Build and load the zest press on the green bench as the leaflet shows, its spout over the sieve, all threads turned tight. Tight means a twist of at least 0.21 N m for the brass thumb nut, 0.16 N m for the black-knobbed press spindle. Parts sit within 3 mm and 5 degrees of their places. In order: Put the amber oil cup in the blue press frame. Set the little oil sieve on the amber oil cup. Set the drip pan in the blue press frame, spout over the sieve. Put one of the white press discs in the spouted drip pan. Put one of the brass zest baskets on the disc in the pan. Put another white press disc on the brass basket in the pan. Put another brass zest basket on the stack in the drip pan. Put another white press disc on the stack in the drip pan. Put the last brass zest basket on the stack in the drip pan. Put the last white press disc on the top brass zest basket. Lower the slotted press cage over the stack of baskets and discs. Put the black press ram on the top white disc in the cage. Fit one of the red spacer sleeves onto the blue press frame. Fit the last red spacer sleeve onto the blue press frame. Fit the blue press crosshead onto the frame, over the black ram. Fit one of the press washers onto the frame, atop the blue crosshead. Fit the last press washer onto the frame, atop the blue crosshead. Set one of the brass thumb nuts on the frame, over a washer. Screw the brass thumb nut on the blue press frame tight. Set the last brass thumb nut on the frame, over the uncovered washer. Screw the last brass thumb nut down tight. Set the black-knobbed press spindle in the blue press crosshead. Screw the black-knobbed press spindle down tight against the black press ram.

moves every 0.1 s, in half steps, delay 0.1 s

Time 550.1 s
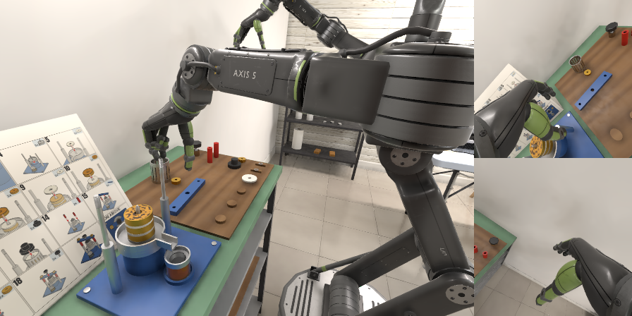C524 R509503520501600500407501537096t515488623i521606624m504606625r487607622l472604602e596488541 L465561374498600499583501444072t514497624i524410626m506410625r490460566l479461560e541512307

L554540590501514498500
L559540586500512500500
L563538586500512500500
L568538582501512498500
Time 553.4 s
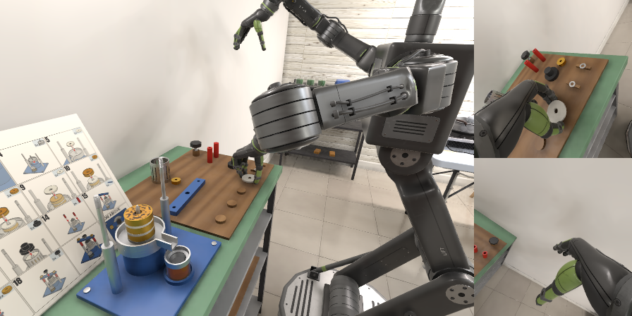C524 R510503520500600500407501537096t515488623i521606624m504606625r487607622l472604602e596488541 L510601429500600500562500422044t515484624i524424625m506425625r490460566l479461559e516527338

Lr500500497l501500497
Lt501487498i499508499m500508498r500500497l501499497
Lr500500497
L501494498r500500497l500500498
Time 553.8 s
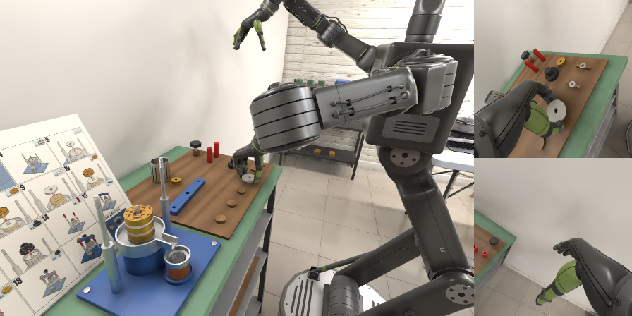C524 R510503520500600500407501537096t515488623i521606624m504606625r487607622l472604602e596488541 L510600429500600500562500422043t515483624i524425625m506426625r490460561l479460555e516527338

L498472496m500507499r500500497l500500498e499476495
L491450492
L464440474500496500500
L436442455500492500500t501486498r500499498l500499499
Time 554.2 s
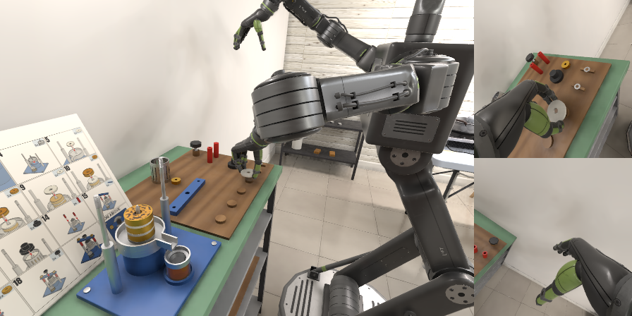C524 R510503520500600500407501537096t515488623i521606624m504606625r487607622l472604602e596488541 L508594428500600500563500422043t515483624i524425625m506426626r490460559l479460553e517523336

L422446447501490498500
L419448445501488498500
L417450444500488500500r499499499l500499499
L417450444499490502500e521472473
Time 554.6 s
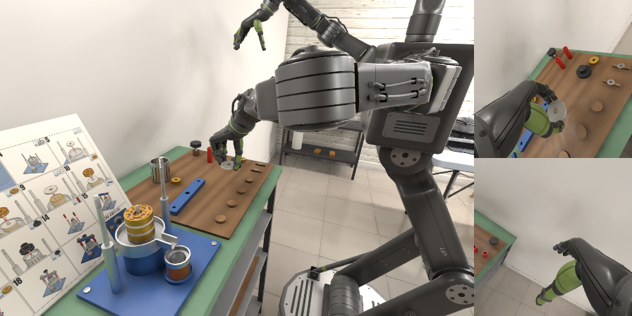C524 R510503520500600500407500537096t515488623i521606624m504606625r487607622l472604602e596488541 L491582416500600500569500427043t515483624i524425625m506426626r491459557l479459552e522516327

L417450444499490502500
L421450442500488500500r500498499
L426448436500488500500
L432446430499488502500
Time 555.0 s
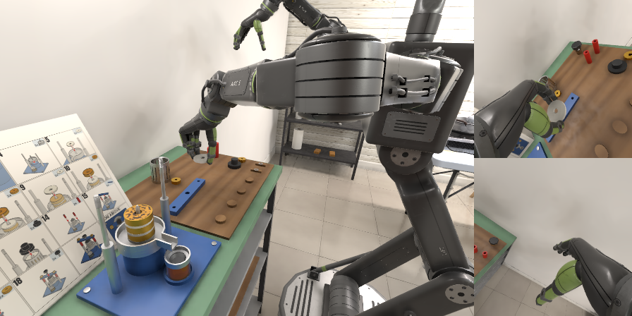C524 R510503520500600500407501537096t515488623i521606624m504606625r487607622l472604602e596487541 L471570402500600500575500434043t515483624i524425625m506426626r490458556l478458551e527511320

L443444424499488502500
L452444420500488500500
L460442414498488499500
L467442411498488499500e524488479
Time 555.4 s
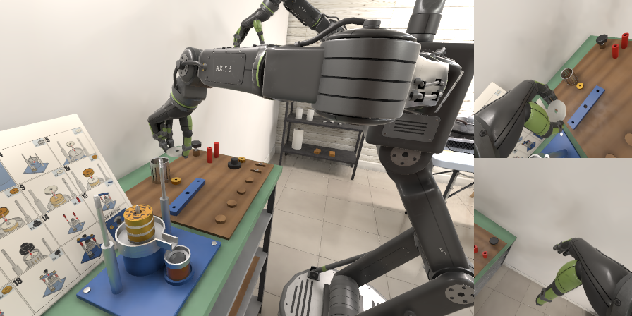C524 R510503520500600500407501537096t515488623i521606624m504606625r487607622l472604602e596487541 L460559384500600500581500441043t515483624i524425625m506426626r490457556l478458551e532510315

L478442408500490500500
L486444406499490502500
L491446404499488502500
L493452405498488499500
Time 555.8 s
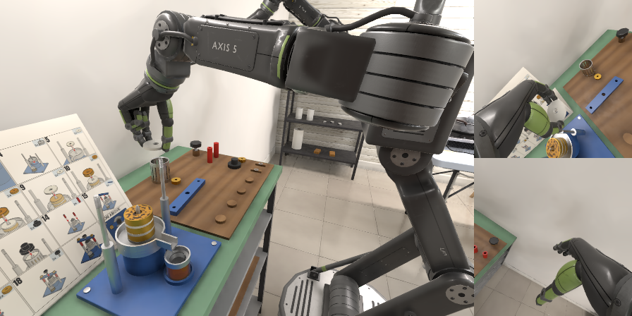C524 R510503520500600500407501537096t515488623i521606624m504606625r487607622l472604602e596488541 L456548366500600500585500447043t515483624i524425625m506426626r490457556l478458551e537509311

L493470405498490499500
L492498412500490500500
L496536432500492500500
L499564458
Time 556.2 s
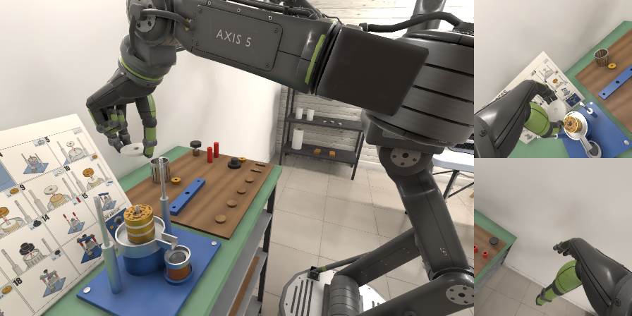C524 R510503520500600500407500537096t515488623i521606624m504606625r487607622l472604602e596488541 L454547345501600501589500454043t515483624i524425625m506426626r490457556l478458551e544511306

L501576479497498501500
L501572494499498502500
L503556502
L503536502
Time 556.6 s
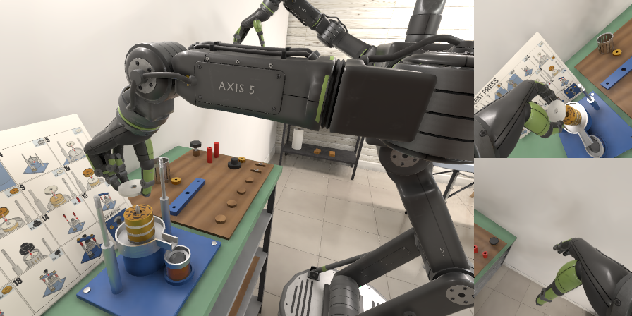C524 R509503520500600500407501537096t515488623i521606624m504606625r487607622l472604602e596488541 L453562342500600500589500455043t515483624i524425625m506426626r490457556l478458551e545514305

L503516502
hold
L503496502500500500500
hold
L502498501
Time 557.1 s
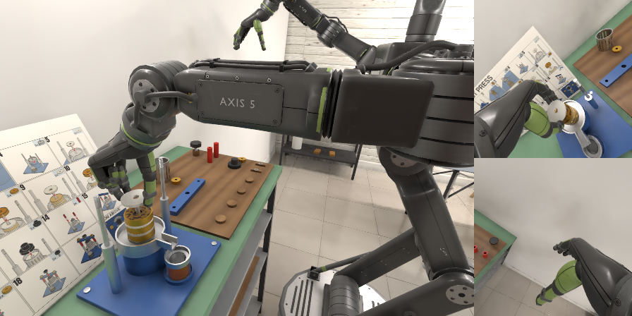C524 R510503520500600500407501537096t515488623i521606624m504606625r487607622l472604602e596488541 L453565342500600500589500455043t515483624i524425625m506426626r490457556l478458551e545515305

L501508503
L502518504
L503520502
L503518502
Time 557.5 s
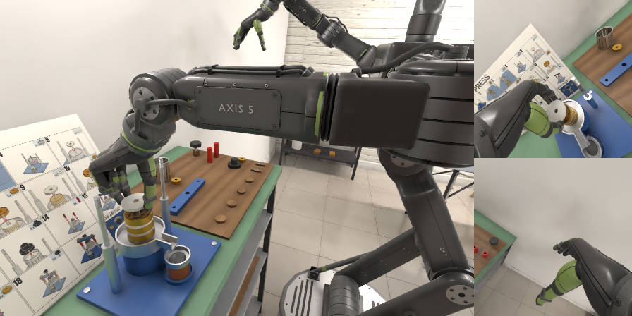C524 R510503520500600500407501537096t515488623i521606624m504606625r487607622l472604602e596488541 L453569342501600500589499455043t515483624i524425625m506426626r490457556l478458551e545515305

L503516502
L503516502
hold
hold
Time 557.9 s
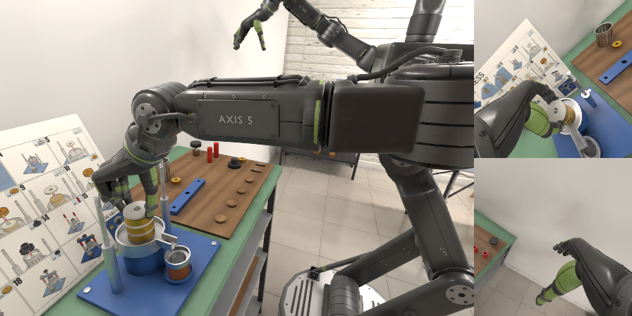C524 R510503520500600500407500537096t515488623i521606624m504606625r487607622l472604602e596488541 L453572342500600500589500455043t515483624i524425625m506426626r490457556l478458551e545516305

L503498499
hold
Lt500490498i500505499m500505498
L503498502t500497500i500502500m500502500
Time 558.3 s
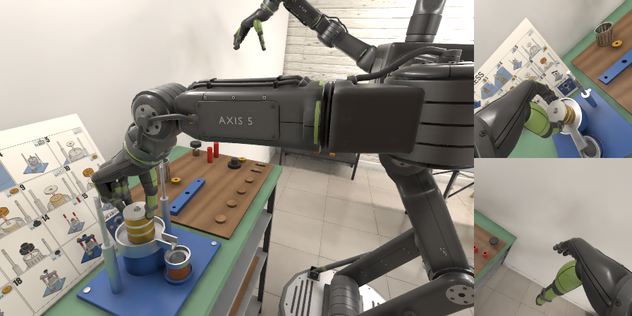C524 R510503520500600500407500537096t515488623i521606624m504606625r487607622l472604602e596488541 L453572342500600500589500455043t515483624i524425625m506426626r490457556l478458551e545516305

Lt500501500i500499500m500499500
Lt500503500i500496500m500496500
Lt500504500i500495500m500495500
Lt500507500i500492500m500491500r500502504l500501501
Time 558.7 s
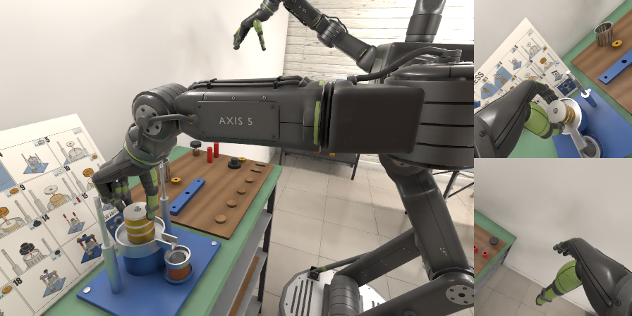C524 R510503520500600500407501537096t515488623i521606624m504606625r487607622l472604602e596488541 L453572342500600500589500455050t515487624i524421625m506422626r490457556l478458551e545516305

Lt500504500i500495500r500501504l501502505
Lm500496500r500502507l500501504
Ll500501503
Lr500500504l500500502
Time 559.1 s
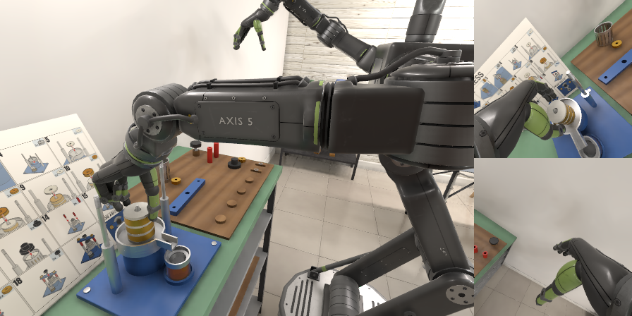C524 R510503520500600500407501537096t515488623i521606624m504606625r487607622l472604602e596488541 L453572342500600500589500455059t515491624i524417626m507416626r490460563l478460555e545516305

Lr500500502
Lr500500502l500500502
Lr500500502
L502492501t500505500i500494500m500495500l500500502
Re498498499 L503472502t500510500i500489500m500490500r500500501e499488502
L504448509l501500501
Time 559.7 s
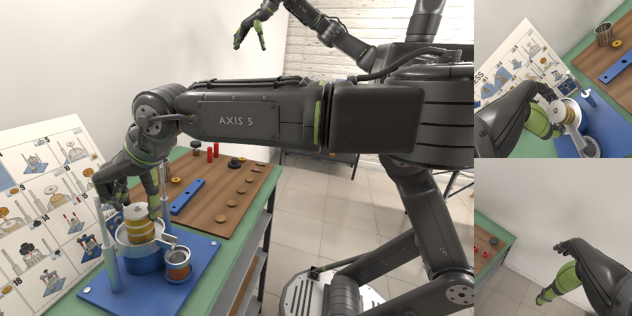C524 R510503520500600500407501537096t515488623i521606624m504606625r487607622l472604602e596488541 L453572342500600500589500455061t515492624i524415626m507415626r490459566l478460558e545516305

L508438537500502500500
L515448569500506500500
L518476592499508502500l500501501
L517506601500508500500
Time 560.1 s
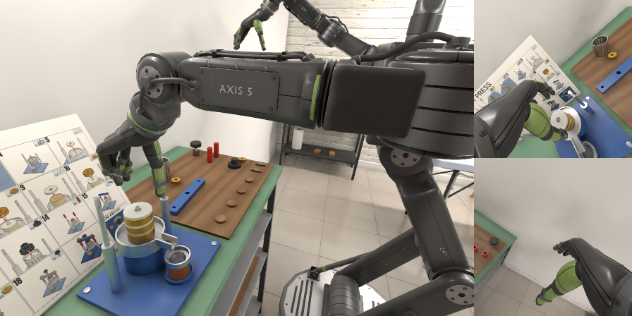C524 R510503520500600500407500537096t515488623i521606624m504606625r487607622l472604602e596487541 L455560352500600500588500453080t515501624i524406626m507406626r490460566l479460559e543513306

L514522606500510500500
L510524606500510500500
L499522604500510500500e445486549
L489520605500510500500
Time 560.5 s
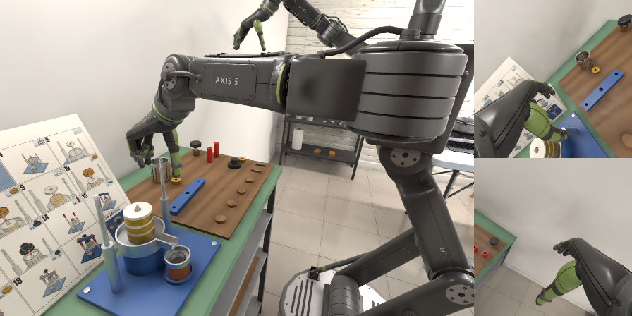C524 R509503520501600500407501537096t515488623i521606624m504606625r487607622l472604602e596487541 L457565375500600500585500447080t515501624i524406626m507406626r490460566l478461560e533511314

L478518603502508501500
L471520604502508501500
L464516600502508501500
L461516598500510500500
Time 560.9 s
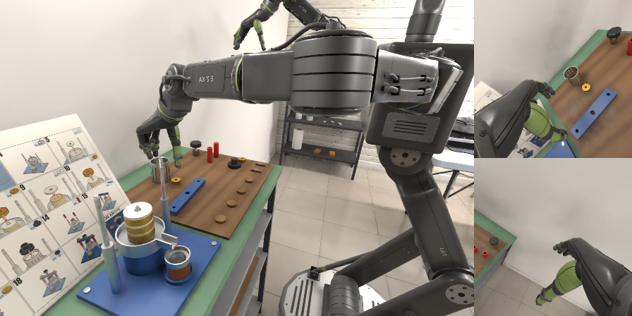C524 R510503520500600500407501537096t515488623i521606624m504606625r487607622l472604602e596487541 L451570398500600500581500441080t515501624i524406626m507406626r490460566l478461560e520510330

L459516597499510502500e448508599
L460516595501508503500e457510600
L465516586501508503500e468516593
L471518573502506501500
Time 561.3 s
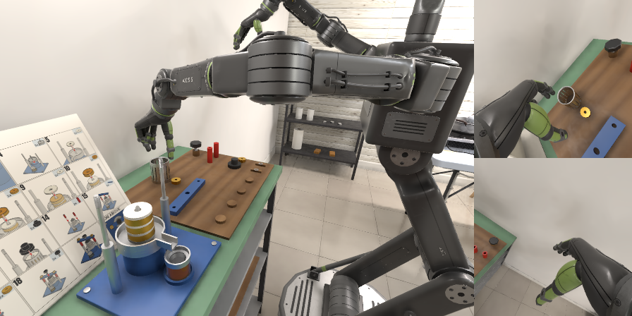C524 R510503520500600500407500537096t515488623i521606624m504606625r487607622l472604602e596487541 L442574419501600500577499436080t515501624i524406626m507406626r490460566l478461560e511513351

L482520543502504501500
L493524517
L499514502
hold
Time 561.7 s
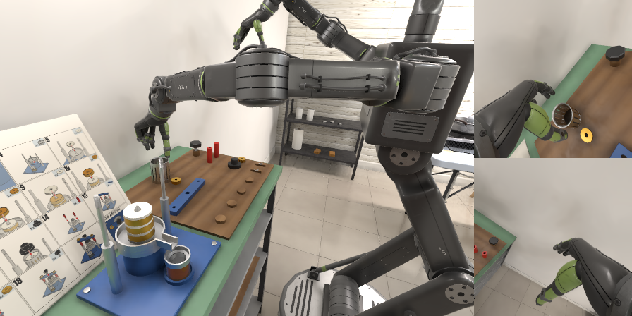C524 R510503520500600500407501537096t515488623i521606624m504606625r487607622l472604602e596487541 L438579427501600500575499434080t515501624i524406626m507406626r490460566l478461560e509517358

hold
hold
L501508498t500494500i500504500m500504500
L502520497
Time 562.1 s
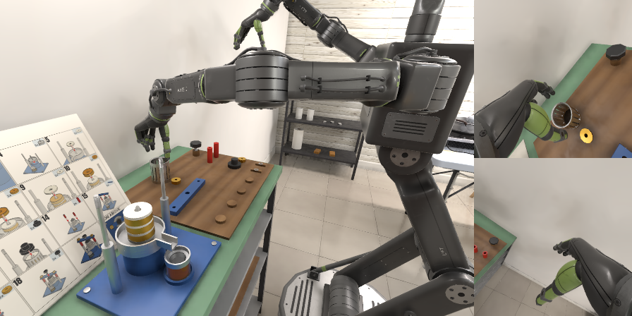C524 R510503520500600500407500537096t515488623i521606624m504606625r487607622l472604602e596487541 L438580427500600500575500434080t515501624i524406626m507406626r490460566l478461560e509517359

L504526498499500502500t500494500i500504500m500505500
L504526498t500495500i500504500m500505500
L503522499t500495500i500505500m500505500
L501516498t500495500i500505500m500505500
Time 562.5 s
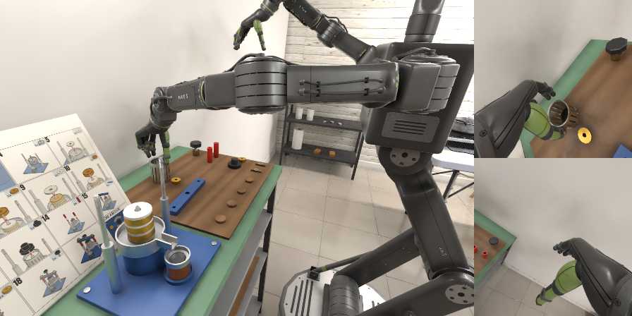C524 R510503520500600500407501537096t515488623i521606624m504606625r487607622l472604602e596487541 L438586427500600500575500434066t515493624i524412626m506412626r490460566l478461560e509520359

L502508497t500495500i500505500m500505500
Lt500501500i500505500m500505500
L503498499i500505500m500505500
Lt500502500i500505500m500506500
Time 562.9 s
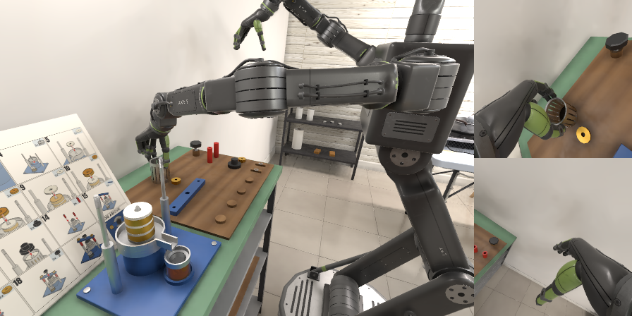C524 R510503520500600500407500537096t515488623i521606624m504606625r487607622l472604602e596487541 L438587426500600500575500434058t515490624i524417626m506418626r490460566l478461560e509521359

Li500505500m500506500
Li500505500m500501500
Lt500494500i499502500m500502499
Lt501485499i499504499m500505498r500500497l501499498
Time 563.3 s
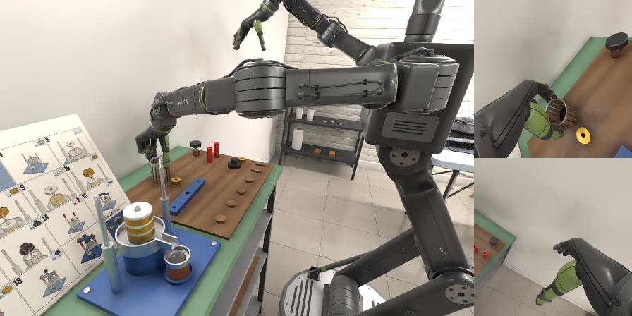C524 R510503520500600500407501537096t515488623i521606624m504606625r487607622l472604602e596487541 L438588427500600500575500434055t515493624i524422626m506423626r490460566l478461560e509521359

Lt501478498i499508498m500509497
Lt501478498i499509499m500510498r500500497l501500497
Lt501478497i499511498m500511497r500500497l501500497
Lr500500497
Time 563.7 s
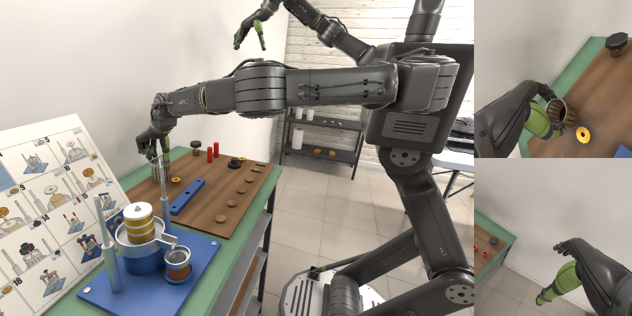C524 R510503520500600500407500537096t515488623i521606624m504606625r487607622l472604602e596487541 L438588427500600500575500434052t515490624i524422625m507423625r490460563l479461557e509521359

L503492499r500500497l500500498
L502470497i499511499r500500497l500500498
L499446486500498500500
Re497498498 L497436454500496500500r500499497l500499498e506466466
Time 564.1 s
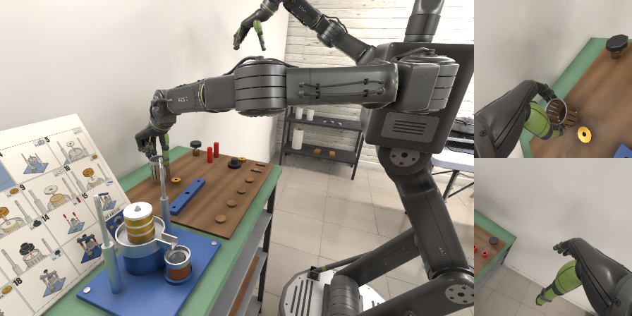C524 R509503520501600500407501537096t515488623i521606624m504606625r487607622l472604602e596487541 L437584426500600500575500434052t515490624i524422625m507423625r490460559l479461554e509520359

L495436423500494500500e512466449
L492440403500492500500e518474438
L493446401500492500500r499499499l500499498e522482439
L496450400500490500500e523486442
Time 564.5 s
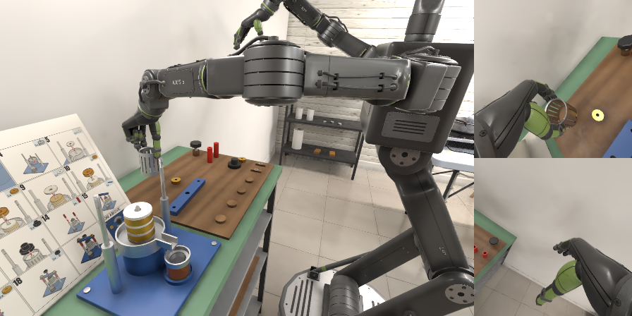C524 R510503520500600500407500537096t515488623i521606624m504606625r487607622l472604602e596487541 L435571406499600500579500438052t515490624i524422626m507423625r490459557l479459552e513512344

L502450402500490500500e528484440
L511452402500492500500r500499499
L517452401501492498500
L524454400499492497500
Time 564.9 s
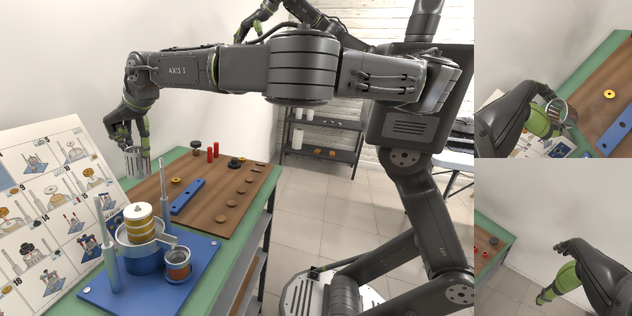C524 R510503520501600500407501537096t515488623i521606624m504606625r487607622l472604602e596487541 L437561385499600500583501444051t515490624i524422626m507424625r490458556l478459551e521509329

L532456403498492499500
L538458404500490500500
L542458406500490500500
L542458406498492499500
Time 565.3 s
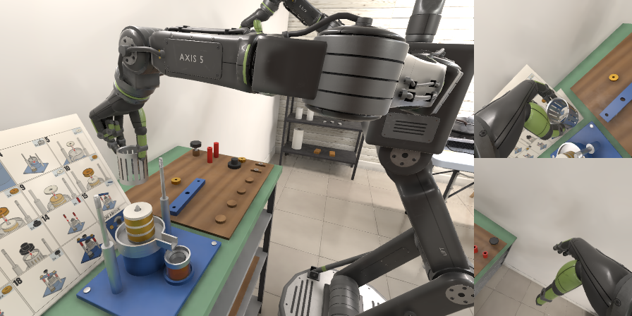C524 R510503520500600500407501537096t515488623i521606624m504606625r487607622l472604602e596487541 L444552363499600500587501450051t515489624i524422626m507424625r490458556l478459551e532509315

L541462408498492499500
L537478417500492500500
L531496432500494500500
L519514460
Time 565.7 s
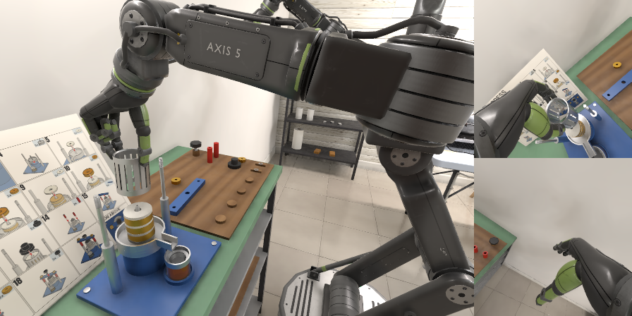C524 R510503520500600500407501537096t515488623i521606624m504606625r487607622l472604602e596487541 L451548346499600500589501455051t515489624i524422626m507424625r490458556l478459551e541511308

L510522487
L504514500
hold
hold
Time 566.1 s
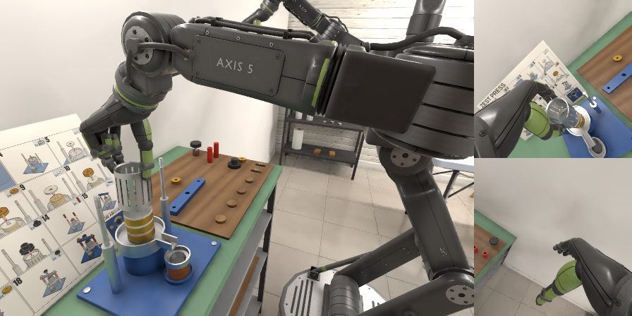C524 R509503520501600500407501537096t515488623i521606624m504606625r487607622l472604602e596487541 L452552343500600500589500455051t515489624i524422626m507424625r490458556l478459551e544513305

hold
L503496499500498500500
hold
L503502499501500498500t502479497m499510498r500499500l500499500
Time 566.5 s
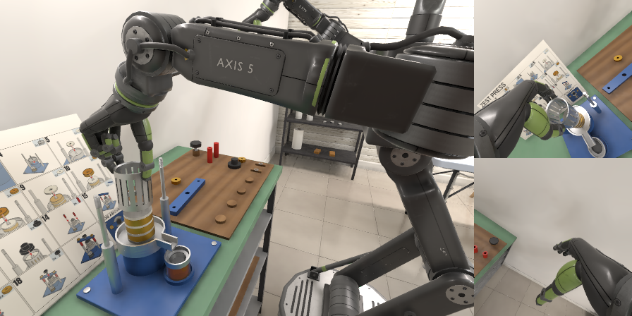C524 R510503520500600500407500537096t515488623i521606624m504606625r487607622l472604602e596487541 L453552343500600500590500456051t515489624i524422626m507424625r490458556l478459551e544513305

L501512498505500496500
L502518497
L503516499501500498500
L504514500501500498500
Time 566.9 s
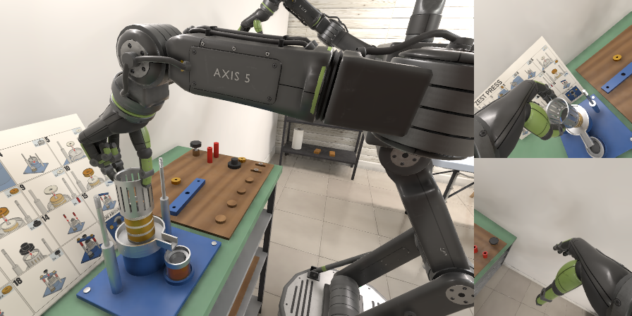C524 R509503520500600500407501537096t515488623i521606624m504606625r487607622l472604602e596487541 L452556342502600502590499456051t515489624i524422626m506424625r490457556l478458551e544513306

L503514502
L503520502
L502532501
L503540499e501502503
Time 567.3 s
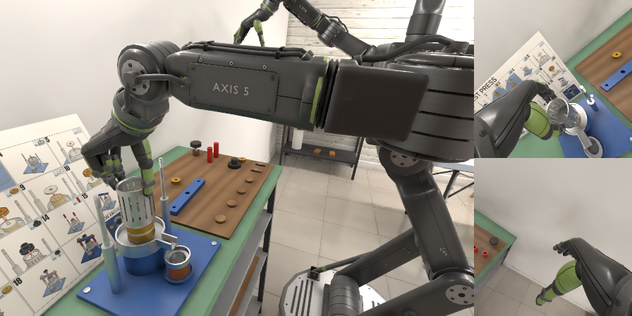C524 R510503520500600500407500537096t515488623i521606624m504606625r487607622l472604602e596487541 L452562342503600502590499456051t515489624i524422626m506424625r490457556l478458551e544514306

L503540499e498498503
L503532502
L503524502
L503514502
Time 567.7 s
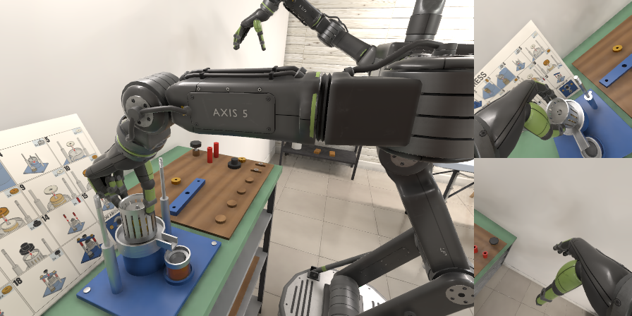C524 R509503520500600500407501537096t515488623i521606624m504606625r487607622l472604602e596487541 L452570342503600503590499456051t515490624i524422626m506424625r490457556l478458551e544515306

hold
hold
Lt500478497i499511498m500508498
hold
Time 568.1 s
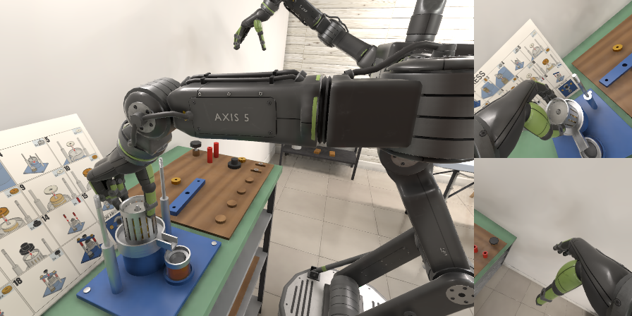C524 R510503520500600500407500537096t515488623i521606624m504606625r487607622l472604602e596487541 L452570342502600503590499456051t515490624i524423626m506425625r490457556l478458551e544515306

Lt500489499i500505499m500504499
Lt501500500i500499500m500500501
Lt501502500i500497500m500498500
Lt501503500i500495500m500496500
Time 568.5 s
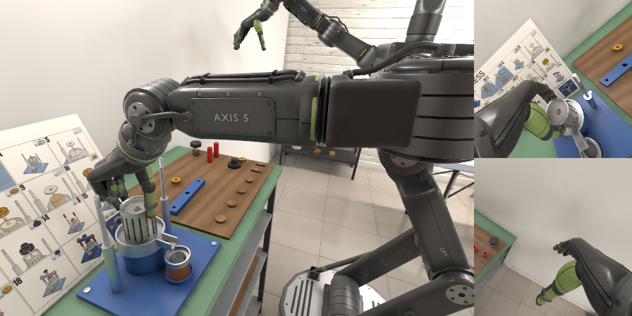C524 R510503520500600500407501537096t515488623i521606624m504606625r487607622l472604602e596487541 L452571342502600503590499456055t515492624i524421625m506424626r490457556l478458551e544515306

L503500502t500507500i500490500m500487499r500501502l500501501
Lm500489500r500500504l501503503
Lt500502500r500501504l500501503
Lt500497500l501501506
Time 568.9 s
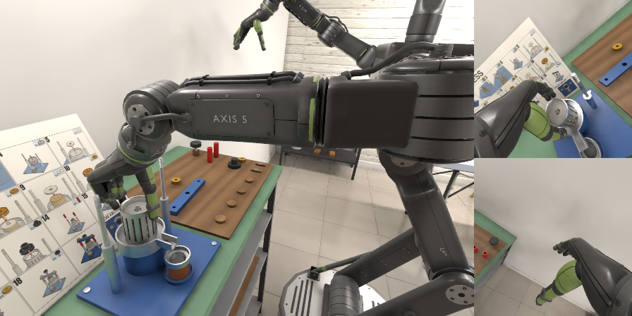C524 R510503520500600500407501537096t515488623i521606624m504606625r487607622l472604602e596487541 L452571342503600502590499456071t515498624i524412625m506412625r490457560l478460553e543515306

L503488499r500503504
L503474499r500502504
L502468501r500501505l500501502
L503470502r500500502
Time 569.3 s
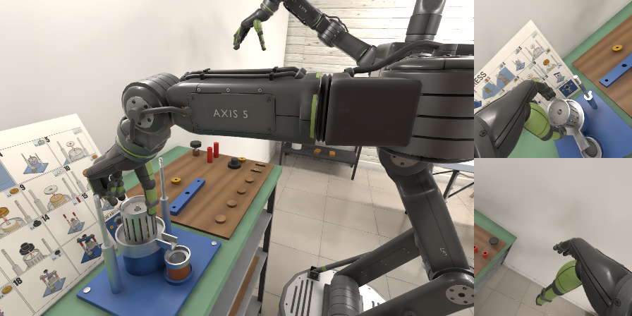C524 R510503520500600500407501537096t515488623i521606624m504606625r487607622l472604602e596487541 L452568342503600502590499456068t515495624i524412625m506412625r490460564l479460558e544515306

L503480502r500500502l500500501
L503490502
hold
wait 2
L504472505t500494500i500505500m500505500
